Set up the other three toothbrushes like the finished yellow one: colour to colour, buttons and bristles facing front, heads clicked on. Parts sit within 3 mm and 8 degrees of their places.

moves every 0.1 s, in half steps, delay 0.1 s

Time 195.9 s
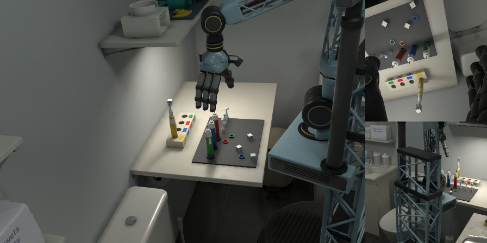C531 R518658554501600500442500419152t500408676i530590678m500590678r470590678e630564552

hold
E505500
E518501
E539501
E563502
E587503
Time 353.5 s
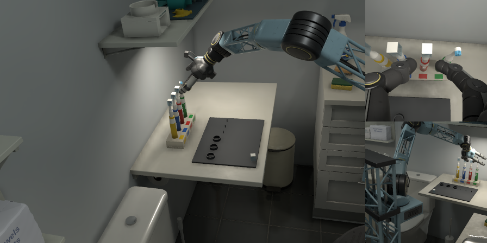C531 R485681620434572520526497596031t500472676i530624657m500526678r470624657e582595511

R559526456500452497500e526468533
R557526455500436497500e519478554
R551528455499430498500e510492564
R544528455499428498500e501506568
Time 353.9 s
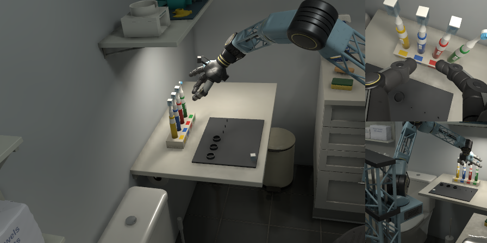C531 R497686611432573498493496600031t500472676i530624657m500526678r470624657e587589515

R542528459499428498500e493516569
R539526462498428497500e488524566
R534526463498430497500e483532562
R531526462499430498500e482538558
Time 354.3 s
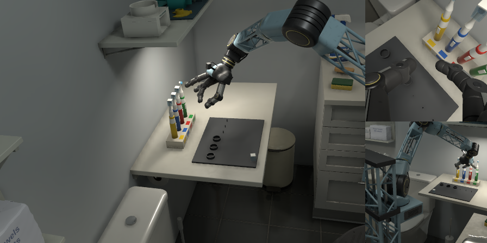C531 R505691601442573465445496584032t500472676i530624657m500527678r470624657e586591527

R531526462499428498500e480542552
R531526462499426498500e478546546
R529526462499426498500e476548537
R529524462500426497500e475548527
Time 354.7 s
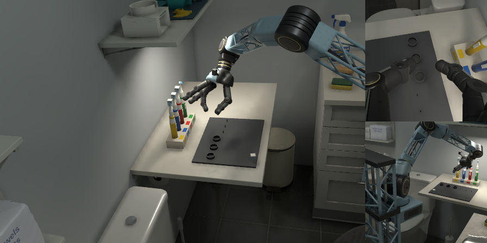C531 R512696592466574442412496546032t500472676i530624657m500527678r470624657e582598537

R527524461500426497500e474548518
R527524461499426498500e483536521
R526526459499428498500e488528514
R526524459500428497500
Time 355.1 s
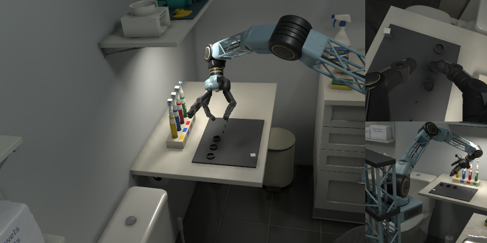C531 R519701584500574433400496496032t500472676i530624657m500527678r470624657e578606541

R527526456500426497500
R527526453502426499500
R528526452502428499500e478518446
R530526448502428499500e480512432
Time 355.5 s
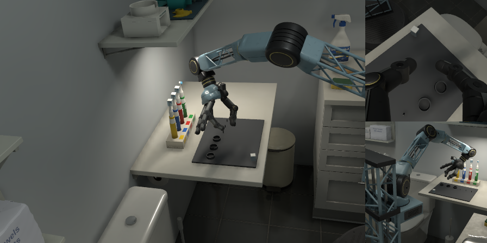C531 R525707575533574442415496447032t500472676i530624657m500527678r470624657e575611537

R532530447502426499500e485506423
R535530444502426499500e493494414
R538530442502428499500e500486406
R540532438503432498500
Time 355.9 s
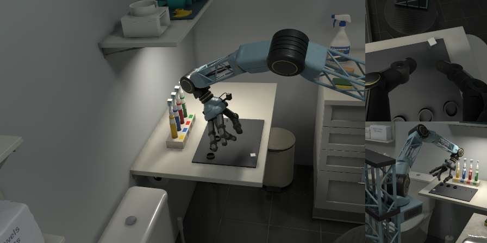C531 R533713564557574465452496412032t500472676i530624657m500527678r470624657e572611522

R542534437503438498500
R538528442503454500500
R532524454501472502500e517480441
R522516473
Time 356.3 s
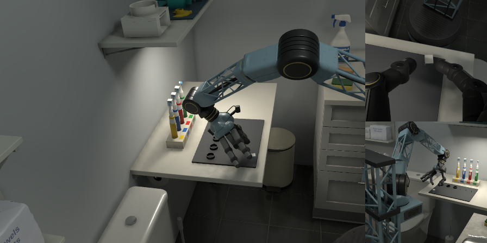C531 R542719552566575490488497401032t500472676i530624657m500527678r470624657e575606504

R509506488502496499500
hold
hold
R504514502
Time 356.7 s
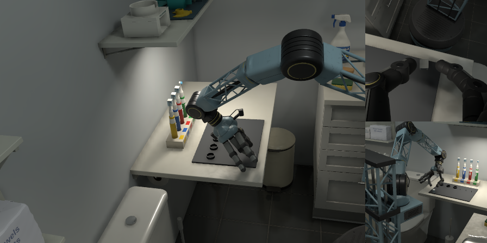C531 R544720550566574492492497400032t500472676i530624657m500527678r470624657e576605500

R508526504
R508536504500498500500
R507538502
R506534501e489518499
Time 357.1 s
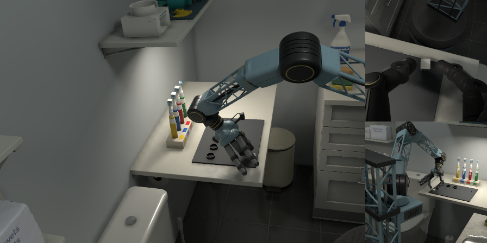C531 R545726550567574493493497400032t500472676i530624657m500527678r470624657e575607500

R504526502e490516497
R501514502e496508498
Re500502500
hold
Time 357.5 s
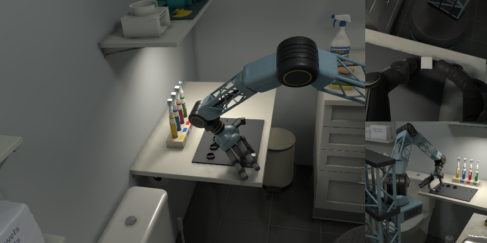C531 R546731550567574493493497400032t500472676i530624657m500527678r470624657e573610500

Rt500502500m500498500
Rt500505500m500495500
Rm500495500
Rt500505500m500495500
Rt500505500m500495500
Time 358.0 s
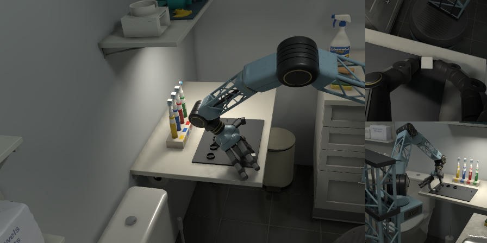C531 R546731551566574493493497400024t500475676i530624657m500522678r470624657e573610500

Rt500505500m500495500
Rt500501500m500497499
Rt500504499i500497503m500493498r500496503
Rt500505498i500493506m500491496r500493506
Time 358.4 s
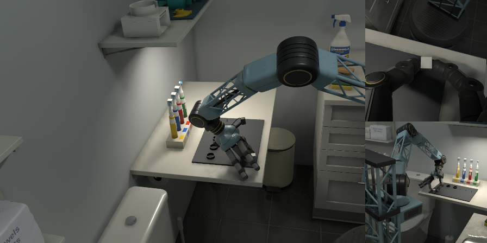C531 R546731551566574493493497400017t500479676i530624657m500519678r470624657e573610500

Ri500493506r500493506
Rt500506498i500492506m500492497r500492506
Ri500492506r500492506
Ri500492506r500492506
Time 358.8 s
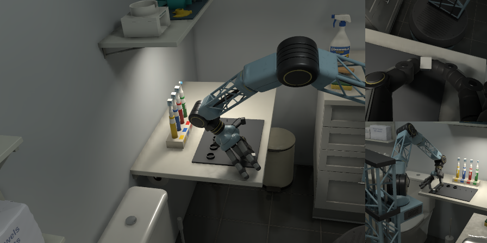C531 R546731551566574493493497400015t500479676i530616663m500517677r470616664e573610500

R500496500i500492505r500492505
R498482504i500492505r500492505
R493466511500504500500i500492505r500492505
R484456528500520500500i500492505r500492505
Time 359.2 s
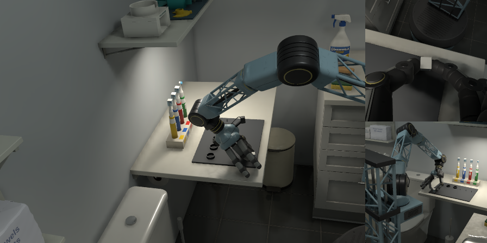C531 R545728551566574493492497400014t500479676i530607670m500517677r470606670e574609500

R473452547500538500500i500492505r500492504e493504559
R467454562497554500500i500493504r500495502e488516581
R464456564497564500500e491518591
R465460566498568501500i500498501r500497501e495516593
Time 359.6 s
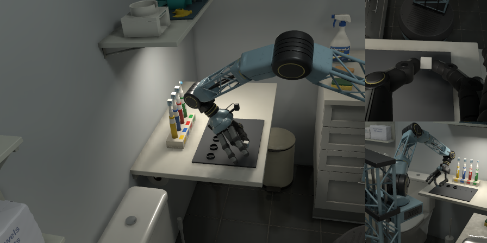C531 R539719560561574474464497407014t500480676i530598675m500517677r470598675e573609511

R466462563500570500500
R469466558500570500500
R471468556498570501500
R472468555498570501500e516492566
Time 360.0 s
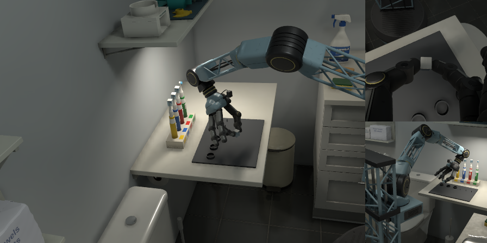C531 R531711572542575449424498435014t500480676i530597676m500517677r470596676e573611529

R472468555498570501500e518488555
R472470552498572501500e520482545
R474470551498572501500e524474534
R473472549500572503500e526468523
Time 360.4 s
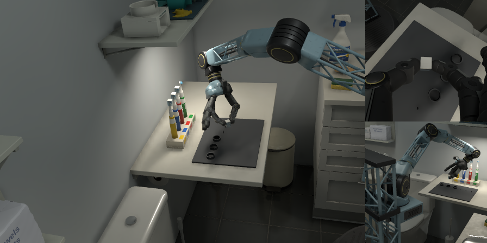C531 R525704583512574434402498479014t500480676i530597676m500517677r470595676e577608540

R472472548500570503500e527462512
R473470547500570503500e527460502
R473470547498572501500e527458492
R473470547500572500500e525456483
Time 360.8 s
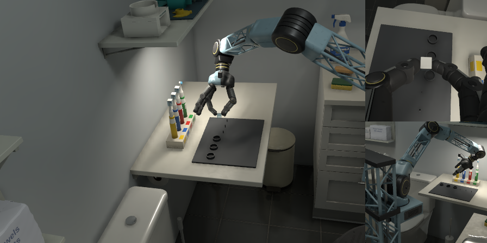C531 R518698593479574436404497528014t500480676i530597676m500517677r470595676e582602544

R472470545501570502500e525456473
R471470544501570502500e524456466
R469472545501572502500e521460458
R467468549501572502500e517464454
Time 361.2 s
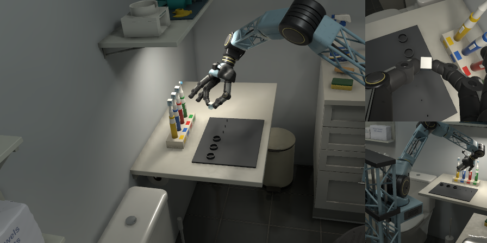C531 R511692603451574454430497571014t500480676i530597676m500517677r470595676e587593539

R466468547501570502500e515468448
R464466549501570502500e509474444
R461466551500570500500e505482442
R459464555502568499500e498492443
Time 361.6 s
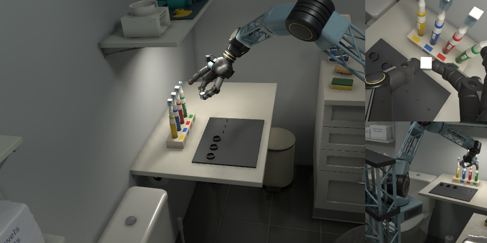C531 R504686614435574483472497596014t500480676i530597676m500517677r470595676e590587530

R455462559503566500500e489504445
R453460560503562500500e483516452
R455462559501554502500e476526466
R460466552501536502500
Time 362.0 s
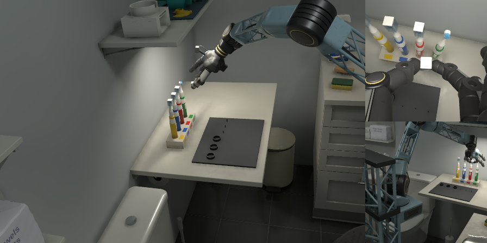C531 R495678627435575513517498599014t500480676i530597676m500517677r470595676e588588520

R469476542503520500500
R481486525
hold
hold
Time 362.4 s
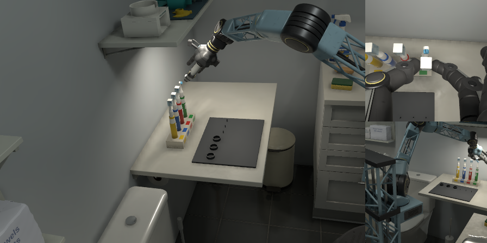C531 R490674634437575522529497596014t500480676i530597676m500517677r470595676e584592520

hold
R496502501503498510500
R491504505505496522500
R491504507505496526500e511488514
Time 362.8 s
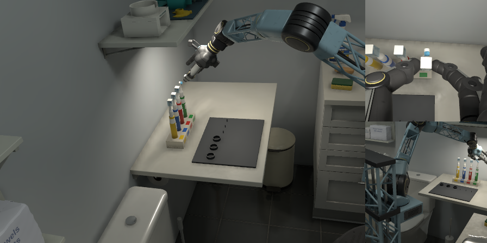C531 R489674634433571522528497596014t500480676i530597676m500517677r470595676e584592520

R488504507507496528500t500506498i500499500m500493498r500499500e506496513
R485506504507496528500
R488506507505496529500
R491504507505496526500i500498500
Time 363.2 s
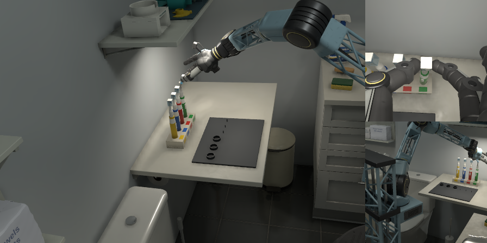C531 R486674636420556523526498597015t500480675i530596676m500518678r470594676e586590523

R491506505505498522500
R494506502503500513500
R498510501501500507500
R500508500
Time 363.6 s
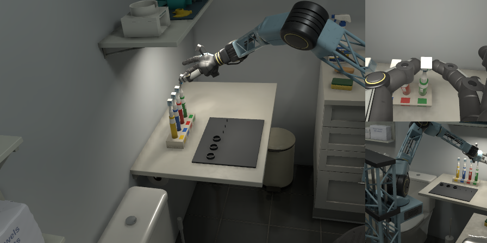C531 R484675637413544523525499597015t500480675i530594676m500518678r470594676e585592526

R498506501
hold
R496500501499500496500
R492498499496500482500
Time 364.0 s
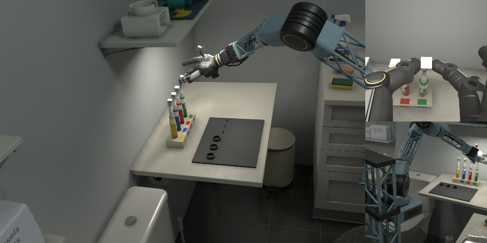C531 R484676637413544523525499597015t500480675i530594676m500518678r470594676e584593527

R490496500493498472500
R491496502492500468500
R491498505493500465500e487516500
R490500503493500465500
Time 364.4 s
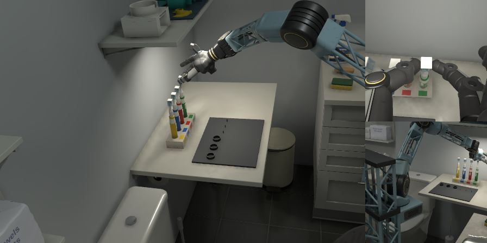C531 R482676637423560520524499597015t500480675i530594676m500518678r470594676e585592528

R491502502494500469500
R497502502496500482500
R500500500499500493500
hold
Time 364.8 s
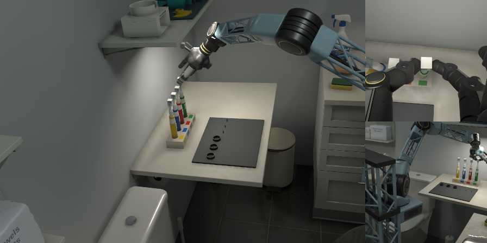C531 R481677638435574518524498597015t500480675i530594676m500518678r470594676e581597528

hold
R500502500
R500506500
R502510499
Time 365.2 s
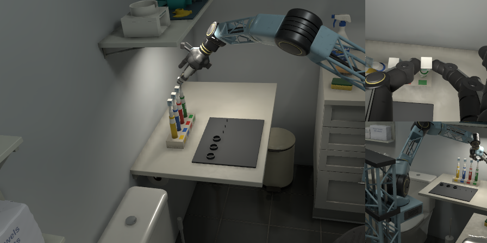C531 R481677637435574518524498597015t500480675i530594676m500518678r470594676e581598528

R503512500
R502512499
R500512500
R500512500
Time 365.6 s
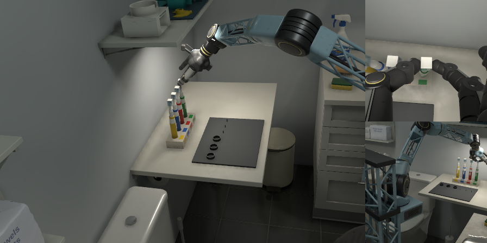C531 R481680637435574518524498597015t500480675i530594676m500518678r470594676e581598528

R500508500
hold
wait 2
Rt500505498m500493498
Rt500502499m500497499
